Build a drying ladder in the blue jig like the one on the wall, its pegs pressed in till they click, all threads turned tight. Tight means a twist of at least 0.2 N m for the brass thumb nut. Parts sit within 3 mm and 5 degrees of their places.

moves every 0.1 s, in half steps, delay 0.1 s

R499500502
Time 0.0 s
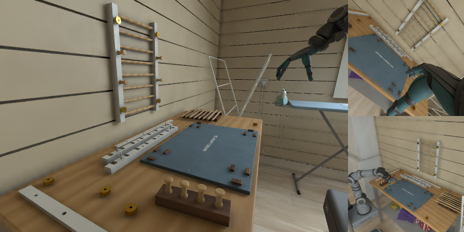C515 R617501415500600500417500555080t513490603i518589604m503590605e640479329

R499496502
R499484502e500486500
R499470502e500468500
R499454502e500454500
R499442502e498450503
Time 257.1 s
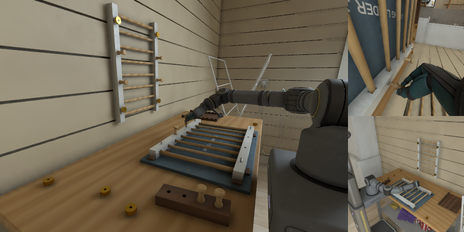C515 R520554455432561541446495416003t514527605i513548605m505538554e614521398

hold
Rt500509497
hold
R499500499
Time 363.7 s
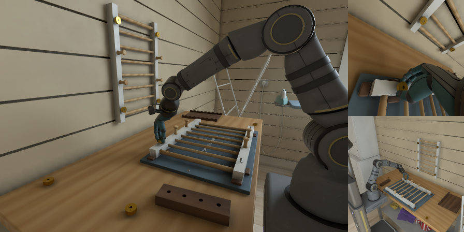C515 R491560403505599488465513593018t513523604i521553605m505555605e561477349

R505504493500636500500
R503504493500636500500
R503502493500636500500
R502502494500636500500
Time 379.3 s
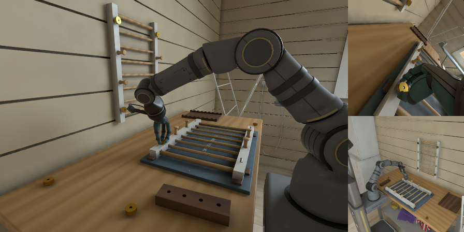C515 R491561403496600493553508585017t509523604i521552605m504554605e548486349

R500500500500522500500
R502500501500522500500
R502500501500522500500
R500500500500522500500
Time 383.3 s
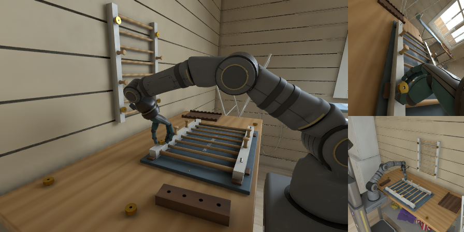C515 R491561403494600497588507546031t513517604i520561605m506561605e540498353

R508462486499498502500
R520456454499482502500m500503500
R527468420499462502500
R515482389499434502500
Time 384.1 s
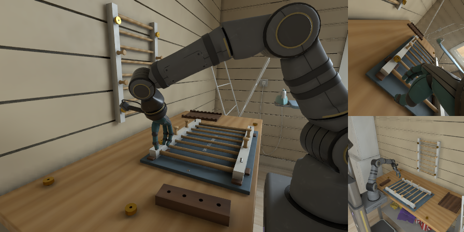C515 R492554374496600492545509589037t512514604i520564605m506565605e555479339

R456502368496398500500
R457508371496400500500
R457516375496406500500
R462532384496428500500
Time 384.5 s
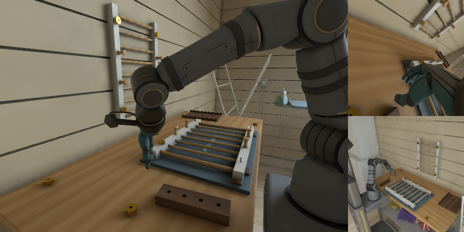C515 R484555349502599489481512598037t512514604i520564605m506565605e563475334

R466546396497454501500
R474556428498480499500
R486552461
R495534487
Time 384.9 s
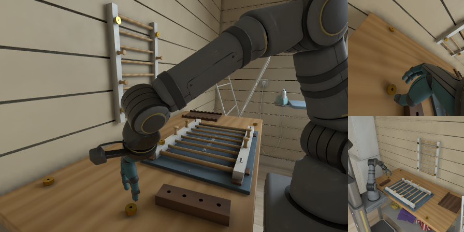C515 R479563332506599489455513588037t512514604i520564605m506565605e560477330

R498514499499500502500
hold
hold
hold
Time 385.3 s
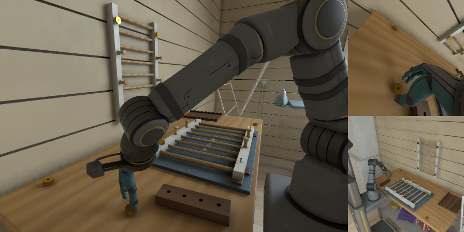C515 R478566331506599489455513588037t512514604i520564605m506565605e557479329

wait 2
R499508502
R499518502
R499524502
R502522501
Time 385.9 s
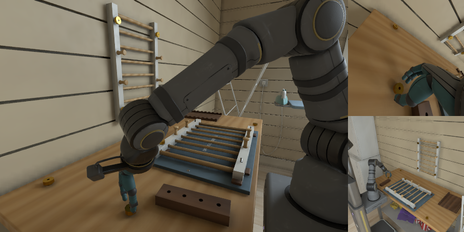C515 R478568331505599488455513588037t512514604i520564605m506565605e557479329

R502518501
R500512500
R499506502
hold
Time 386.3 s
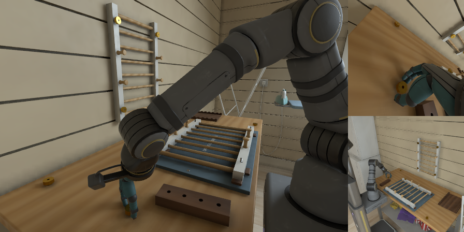C515 R478571331505599488455513588037t512514604i520564605m506565605e555480329

hold
hold
R501498503
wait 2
Rt500505500i500496500m500495500
hold
Ri500496500m500495500
Rt500503500i500496500m500495500
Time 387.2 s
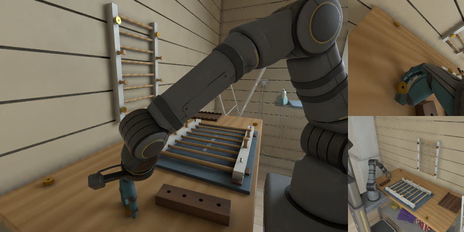C515 R478571331505599488455513588031t513517604i520561605m506561605e555480329

Rt500503500i500496500m500495500
Rm500495500
Rt500503500i500496500m500495500
Rt500499500m500499500
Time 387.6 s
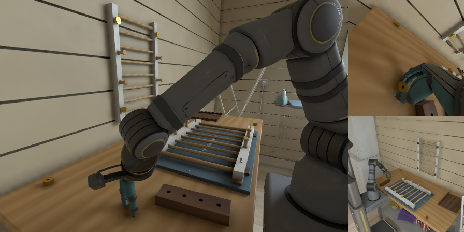C515 R478571331505599488455513588023t513520604i520557605m506555605e555480329

Ri500496501m500501500
Rt500501500i499501500m500499499
Rt501506499i499500500m500496499
Rt501508499i499500499
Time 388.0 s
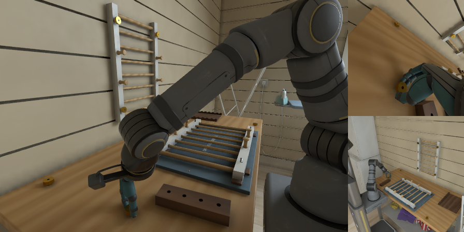C515 R478571331505599488455513588022t513520604i520555605m506554605e555480329

Rt501506499i500498499
hold
Rt500505499m500496499
Ri500497500
hold
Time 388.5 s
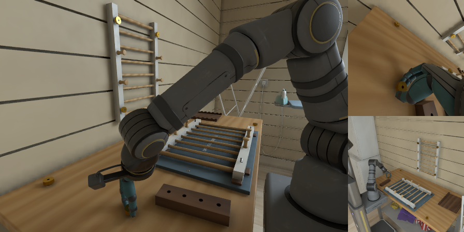C515 R478571331505599488455513588021t513521604i520555605m506554605e555480329

Rt500506499
R499496502
R499492502
R500478504
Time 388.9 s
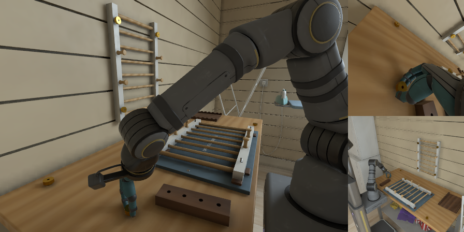C515 R478571331505599488455513588020t513521604i520555605m506553605e555480329

R501462507
R504440521498500499500
R505420544
R508414573500496500500
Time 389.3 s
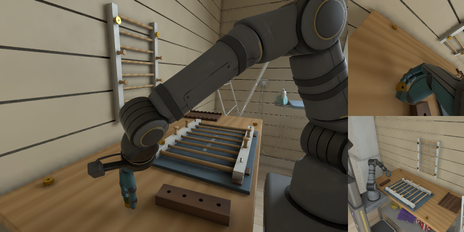C515 R478565332506599488455513588020t513521604i520555605m506554606e558478330

R511424601500488500500
R514446621500476500500t499507499i499497499m499496498
R515468633500464500500
R515484637500454500500t500509498i499496499m499494498
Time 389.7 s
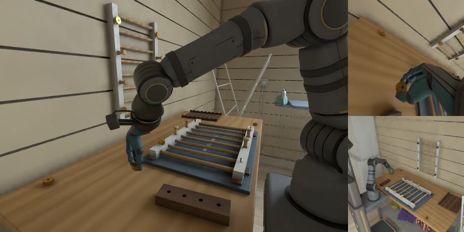C515 R480551348506599488449513585020t513521604i520555605m506554605e566473336

R517494638500446500500
R515498639500440500500
R517500640500438500500
R519500639500436500500
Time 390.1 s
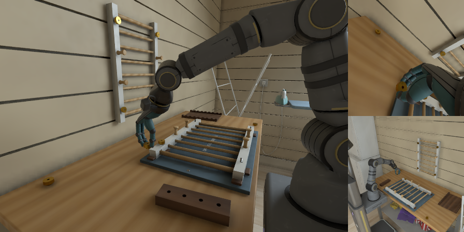C515 R483549374510599491425514564019t512522604i520555605m505553605e570472343

R526500637502436501500
R539500632501436503500
R555500626499436502500
R575498615499436502500e523524579
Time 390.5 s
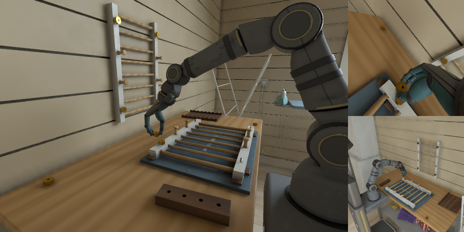C515 R489550402513599496404513525019t512522604i520555605m505553605e570476359

R592498600500436500500
R611498582502436501500
R620500564500436500500
R628500552500438500500
